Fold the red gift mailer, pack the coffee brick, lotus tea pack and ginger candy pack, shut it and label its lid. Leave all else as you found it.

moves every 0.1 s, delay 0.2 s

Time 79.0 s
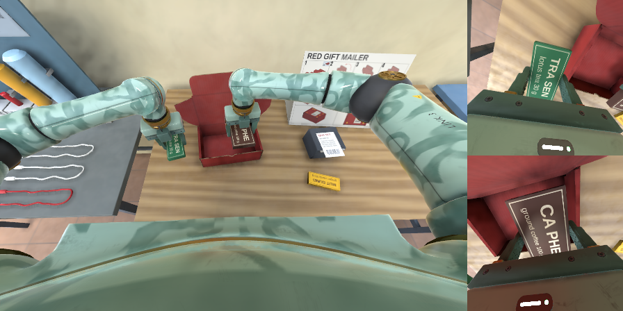C562 R504630342500600500599500516085e567558310 L445621324500600500596500529057e384562285

R500552501
R500537499
R500521499
R500509499
hold
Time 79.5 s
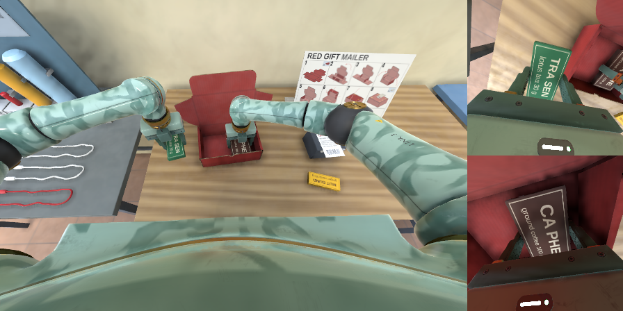C562 R504653343500600500599500515085e560571306 L445621324500600500596500529057e384562285

hold
hold
R500500500500500500511
hold
hold
hold
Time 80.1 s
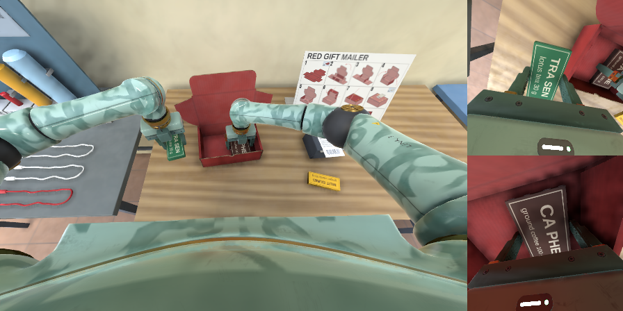C562 R504654343500600500599500515096e560572305 L445621324500600500596500529057e384562285

R500487500
R500466500
R501451500
R502447499
R509451495500496500500
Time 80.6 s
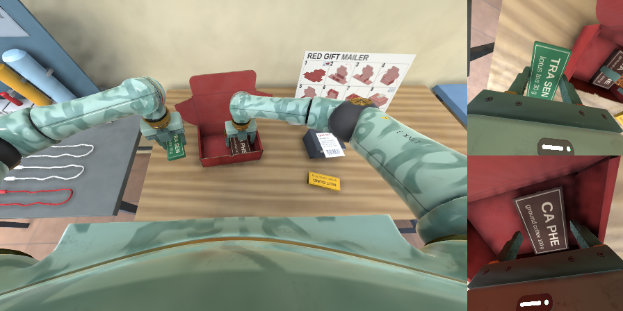C562 R504644343500600500599500515096e562568307 L445621324500600500596500529057e384562285

R521459488500490499500
R534470480499485499500
R542479475499483500500
R544486473499482500500
R545490472499482499500
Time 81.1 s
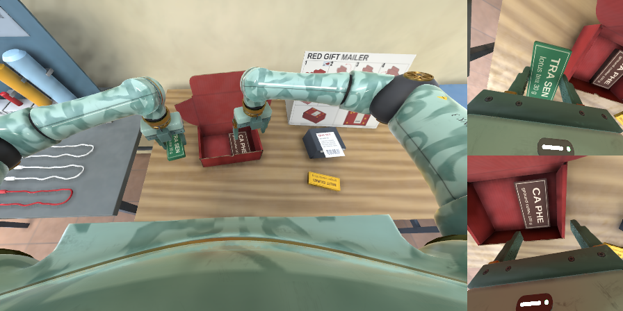C562 R517622335500600501594500534096e582554307 L445621324501600500596500529057e384562285

R546493472499481499500
R547496472500481499500
R547498472500482499500
R547500472499482499500
R548502473499482499500
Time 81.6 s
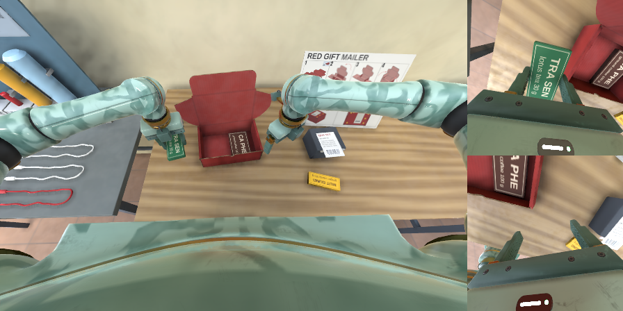C562 R538619321499600501579500561096e603552297 L445621324501600500596500529057e383562285

R548504474499481499500
R548507475499481499500
R548511476499482499500
R547515478499482499500
R546519481499482499500
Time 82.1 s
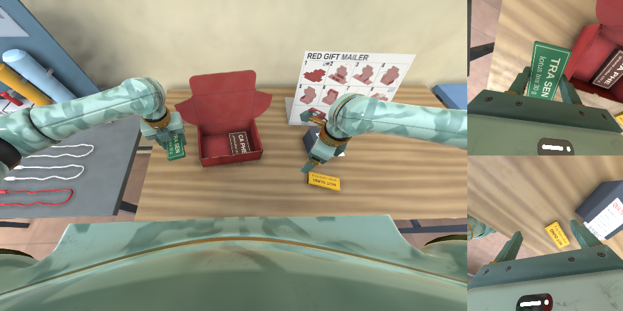C562 R566622306500600500551500586096e626549270 L445621324500600500596500529057e383562285

R543525486500482499500
R539532493500482500500
R529528497500486500500
R514513499500493500500
hold
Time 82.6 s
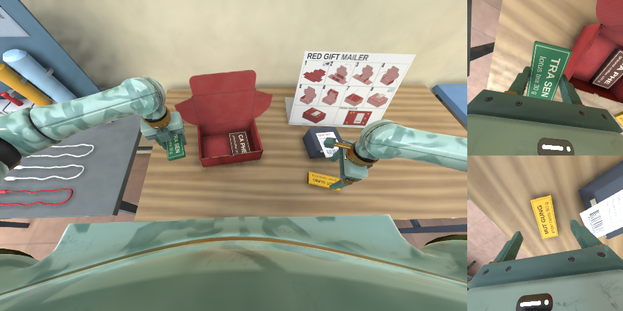C562 R587635300500600500522500598096e632547255 L445621324500600500596500529057e383562285

hold
hold
R500500500
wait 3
R499500500
hold
hold
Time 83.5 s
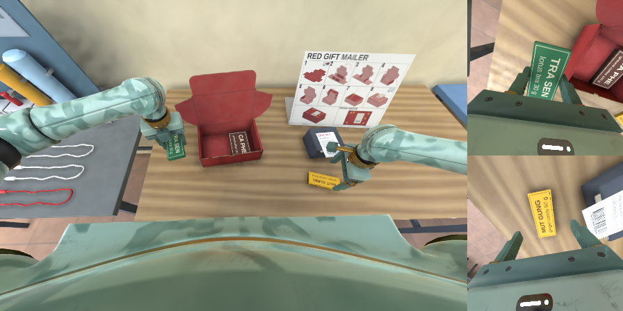C562 R588636300500600500520500598096e632547254 L445621324500600500596500529057e384562285

hold
R499505500500501500482
R498510499500502500500
R497512499500502500500
R497514499500502500500
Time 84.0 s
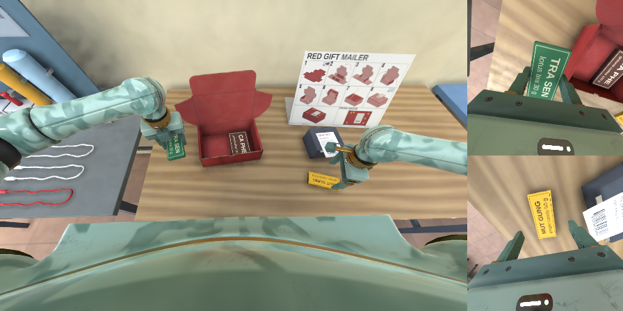C562 R587638300500600500521500598078e632548255 L445621324500600500596500529057e384562285

R497523499500503500500
R497532499500503500500
R498529500e493512512
R499520500501501500500
R500510500
